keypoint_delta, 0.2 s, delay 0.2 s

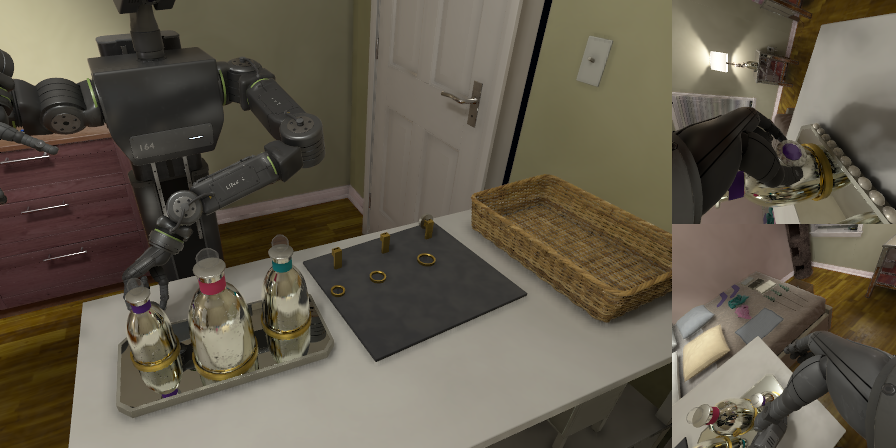R -475 297 605, 77 61 -20, -50 37 -79, 81, tips 13 -10 103, 18 89 104, 3 90 105, -11 90 102, -24 88 86. L -360 592 616, 18 82 -55, 94 2 34, 23, tips 13 -15 104, 13 -63 105, 5 -38 53, -8 -36 47, -18 -35 43. Base. Camera 673, 0 55 84, 100 0 0

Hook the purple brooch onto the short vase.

R500500500500500500500500500 L500504500485499495513500505t500494499i501506499m500500500r500501501l500500500 B500500500
